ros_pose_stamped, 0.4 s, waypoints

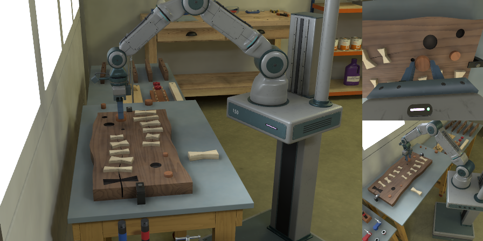R 578 -280 93, -2 0 -100, -44 -90 1, 40. Base. Camera 1357 1238 723, -54 -76 -36, -82 58 0
pose: {position: {x: 0.5782, y: -0.2799, z: 0.0932}, orientation: {x: 0.974, y: -0.227, z: -0.009, w: 0.001}}
gripper: {position: 0.0401}
base: {forward: 0.0000, left: 0.0000, turn_left: 0.000}

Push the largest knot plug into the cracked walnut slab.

pose: {position: {x: 0.6093, y: -0.3245, z: 0.0853}, orientation: {x: 0.974, y: -0.227, z: -0.006, w: 0.002}}
gripper: {position: 0.0303}
base: {forward: 0.0002, left: 0.0000, turn_left: 0.000}
